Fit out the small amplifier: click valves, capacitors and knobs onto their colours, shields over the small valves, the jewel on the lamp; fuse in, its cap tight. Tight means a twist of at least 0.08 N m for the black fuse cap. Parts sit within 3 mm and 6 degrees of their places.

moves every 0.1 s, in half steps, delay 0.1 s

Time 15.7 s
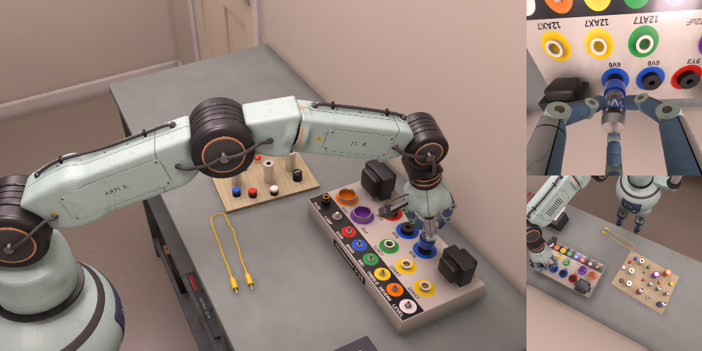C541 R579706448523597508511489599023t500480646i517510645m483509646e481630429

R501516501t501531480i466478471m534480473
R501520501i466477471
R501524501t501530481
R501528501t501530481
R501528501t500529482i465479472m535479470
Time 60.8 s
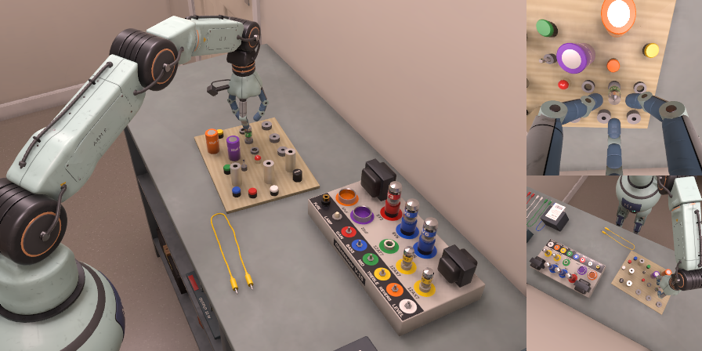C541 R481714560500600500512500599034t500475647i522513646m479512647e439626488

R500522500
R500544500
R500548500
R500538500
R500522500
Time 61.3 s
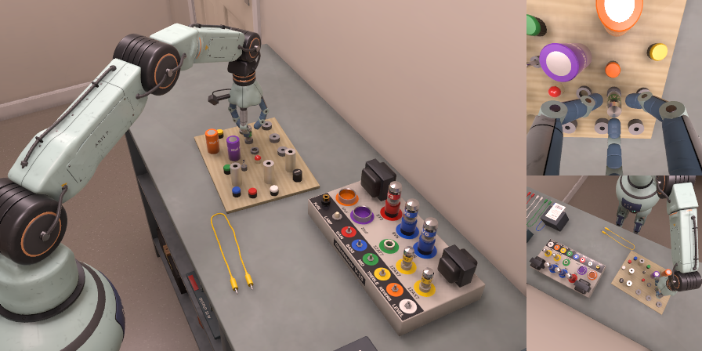C541 R480723560500600500512500599034t500475647i522513646m479512647e440630489

hold
hold
Rt500506500i496497500m505497500
Rt500512500i490494500m510494500
Rt500512500m510494500
Rt500502499i497499499m503498499
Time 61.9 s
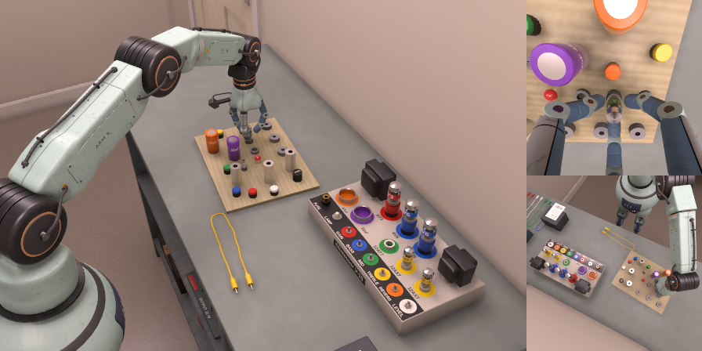C541 R481724561500600500512500599025t500480647i518511646m482510647e440631489

Rt500505497i493496496m508495496
Rt500510494i487492492m514492491
R500496500t500513494i484491492m516491491
R501476499i485492492
R503454494
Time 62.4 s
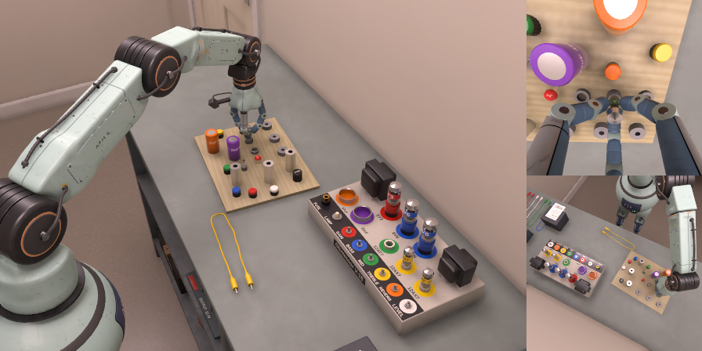C541 R481724561500600500512500599015t500485646i514508646m487507646e440631489

R518438473500506500500
R538432447499512501500
R553444429499518501500
R562464418500520500500
R565478412500522500500
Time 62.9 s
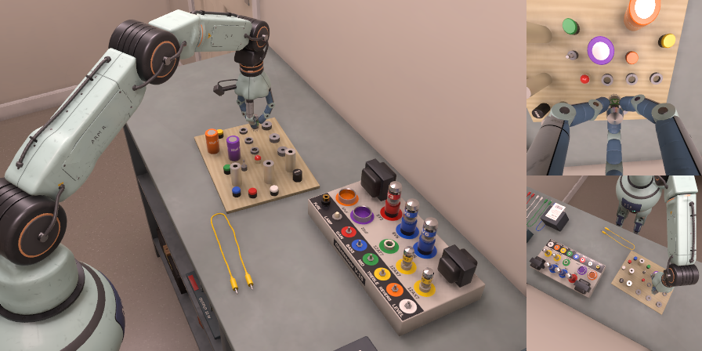C541 R488709551500600500520500598015t500485646i514508646m487507646e442618482

R566484410500524500500
R566488410500526500500
R567492409499528501500
R566496410497530500500
R566498410499530499500
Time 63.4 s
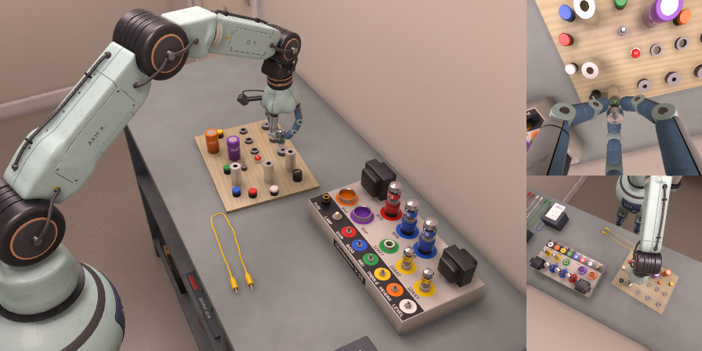C541 R506705527500600501542499591015t500485646i514508646m487507646e450608468

R566500410500530500500
R567500409500530500500
R566500410499530499500
R566500410499530499500
R566500410500528500500
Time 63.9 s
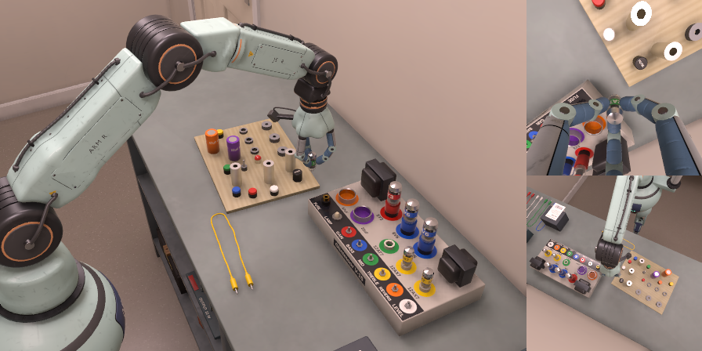C541 R524704502500600500566500575015t500485646i514508646m487507646e458607456

R567500409500528500500
R567502409499528501500
R567502409497526500500
R567504409499524499500
R566506408499520499500
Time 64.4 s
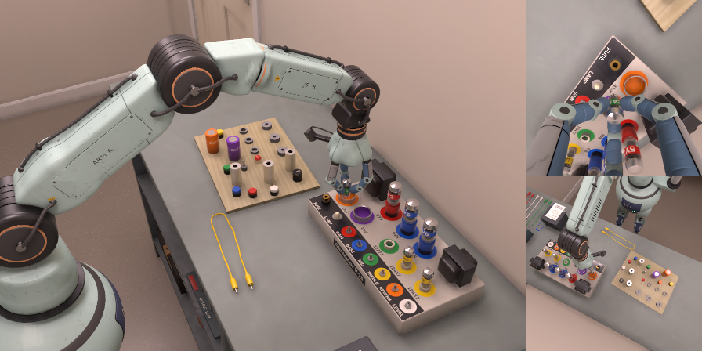C541 R542705478499600500583500555015t500485646i514508646m487507646e467611445

R566508410500518500500i486491492
R565512415500516500500
R552518430
R536522449
R518514473
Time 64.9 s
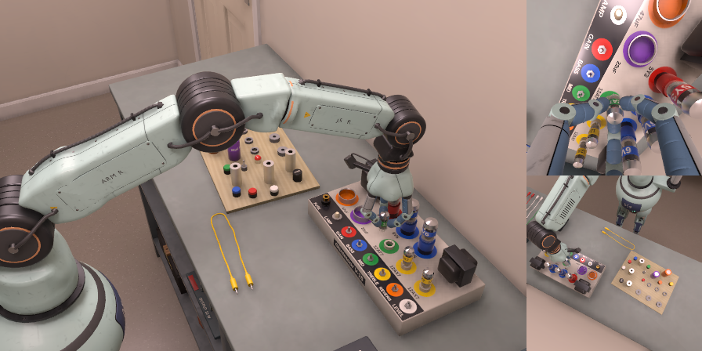C541 R558707455499600500591501542015t500485646i514508646m487507646e477623435

R507506493
R501500501
hold
hold
hold
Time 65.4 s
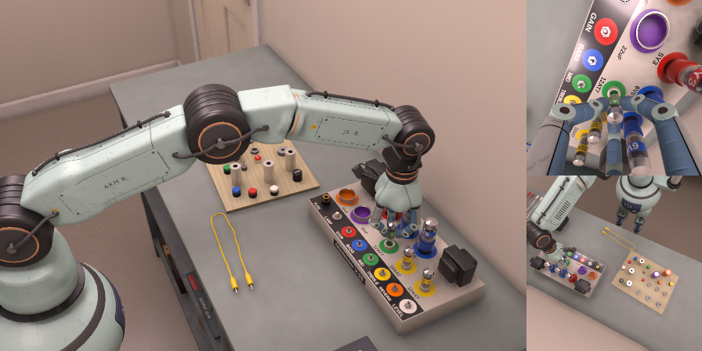C541 R561709451499600500591500542015t500485646i514508646m487507646e479626433

R499506499500500497500t500517490i478487485m522487485
R499512499t500522487i472484479m527484479
R499516499500500500500t500523487m528484479
R500520500i472484479
R500522500t500522487
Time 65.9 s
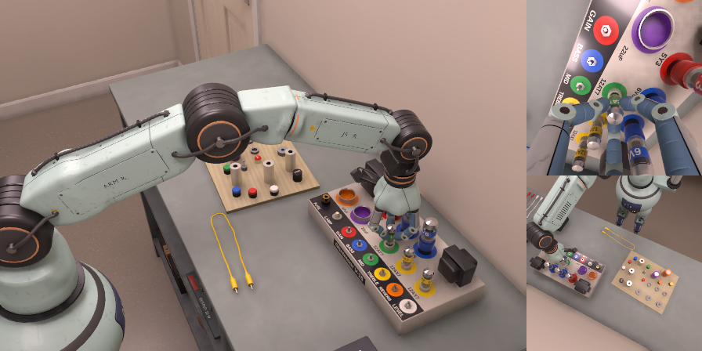C541 R561712451500600500591500543014t500486645i514508645m488507645e478625433

R500524500
R500524500
hold
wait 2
R501510501t500512494i485491491m515491491
R501504501t500499500i499500500m501500500
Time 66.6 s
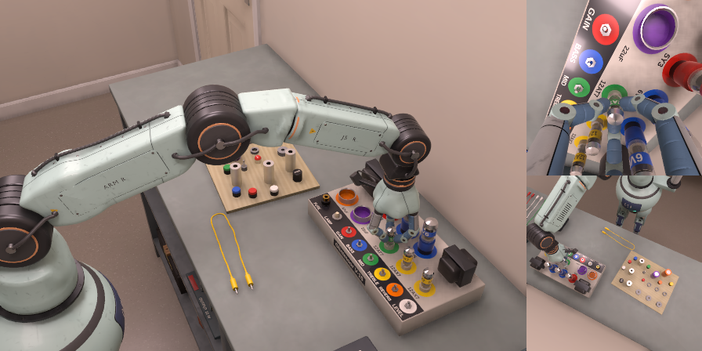C541 R561714451501600500591499543014t500486645i514508645m488507645e479626433

Rt500498500i502501500m498501500
R500500500t500496500i503502500m497502500
R500482500t500497500i503502500m497502500
R500456500
R497426503t500498500m497502500
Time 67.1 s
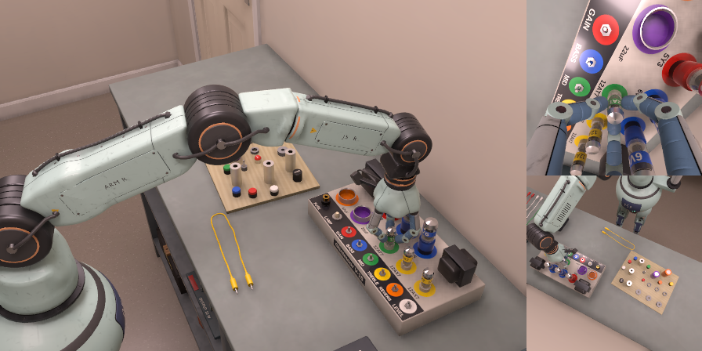C541 R561712451500600500591500543021t500482645i517510645m485509646e479626433

R490410510t500493501i505503501m493504501
R465428536500496500500t500488501i509506501m489506501
R438458563500492500500t500489501
R427478577500490500500i506504500
R424486580499488501500
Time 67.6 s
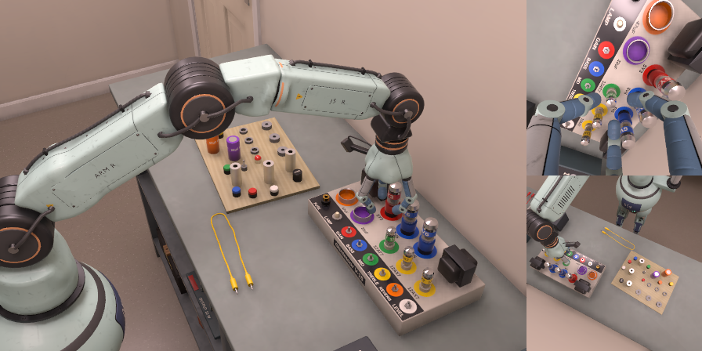C541 R554695458501600500589499545042t500471647i525514647m475514647e471612436

R424494577500486503500m499501500
R424496577501486501500
R424496577500486500500
R424496580500484500500
R424500580501484501500
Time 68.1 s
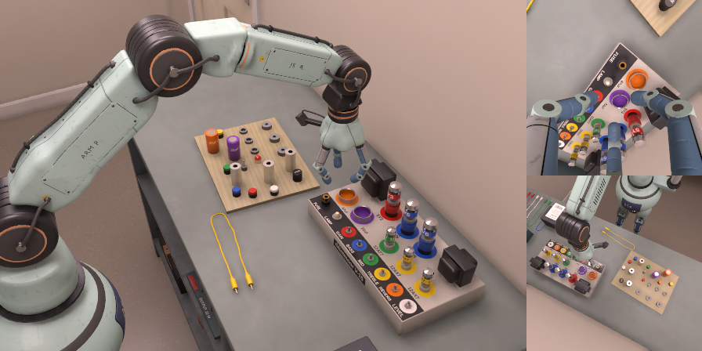C541 R533692479501600500583499556048t500468647i528516646m472516647e459600445

R424500577500484503500
R426500578500482503500
R424500580501482501500
R424500577500482500500
R424500577500482500500
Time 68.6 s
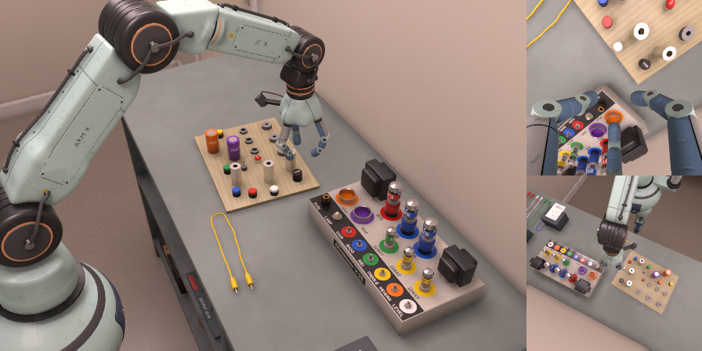C541 R513692501500600500573500568048t500468647i528516646m472516647e448595453

R424504580501484501500
R424506580501484501500
R424510577501484501500
R426516575501486501500
R427524577500486500500
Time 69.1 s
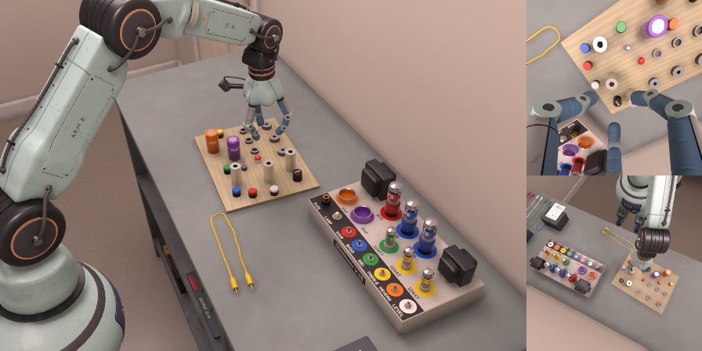C541 R492693522500600500561500579048t500468647i528516646m472516647e440594462

R428532575500488500500
R435548568501490501500
R445562558501490501500
R465564536
R483556517
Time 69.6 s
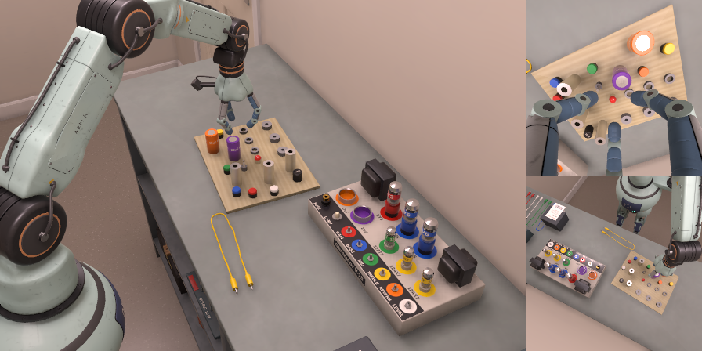C541 R473706542500600500552500586048t500468647i528516646m472516647e434603476

R494534506
R499512501
hold
R500500500
R500504500
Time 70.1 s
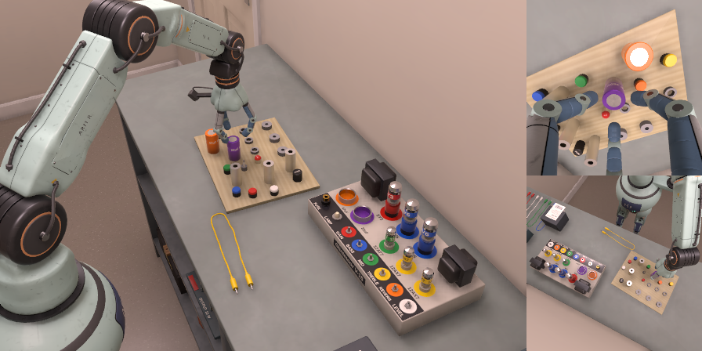C541 R472712543500600500552500586048t500468647i528516646m472516647e435605478

R500520497
R500536497
R501538499
R500532500
R500518500
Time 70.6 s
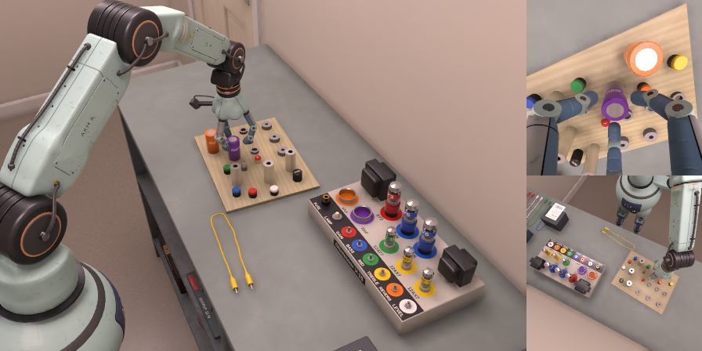C541 R472719543500600500552500586048t500468647i528516646m472516647e436608479

hold
hold
Rt500512500i490494500m511494500
hold
Rt500508500i490494500
Rt500503498i496497498m505497497
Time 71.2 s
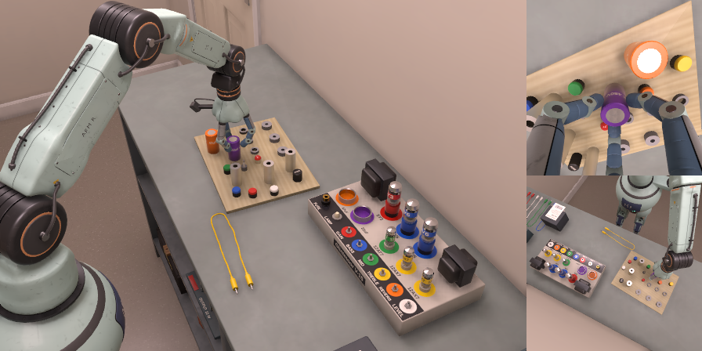C541 R472720543500600500552500586032t500477647i521513647m480512647e436609480

Rt500507496i490494495m509495495
Rt500511495i487492493m512493493
R501490499t500510496i488493494
R504470496m511494495
R515448484500502500500
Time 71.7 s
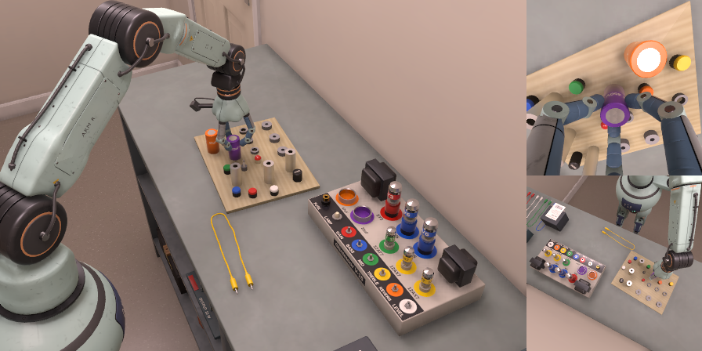C541 R472719543500600500552500586030t500477646i521512646m481511646e436608479

R534434469500506500500
R552434453500508500500t500511495i486492493m512493494
R566448442500510500500t500512495i484491492m514492493
R573462434499512501500t500514494i483490491m516491492
R577474433499514501500
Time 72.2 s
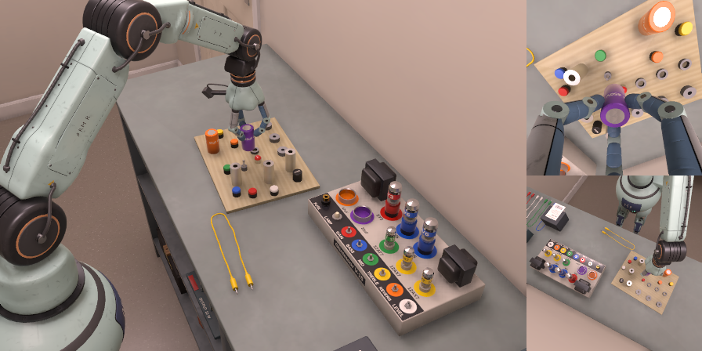C541 R484704531500600501557499582029t500478646i521512646m481511646e438600470

R577482433499514499500
R577486433499516499500i483489491
R577490430500516500500
R580496430500516500500
R580498430499516499500
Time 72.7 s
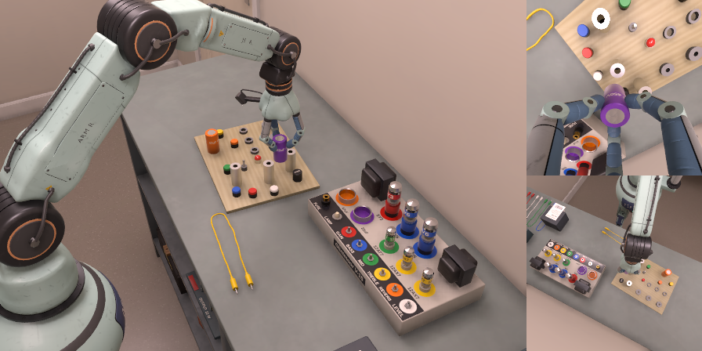C541 R505699513499600501568500573029t500478646i521512646m481511646e447598461

R579500432499516499500
R577500430499516499500
R577502430500514500500
R579502432500514500500
R579504432499512499500
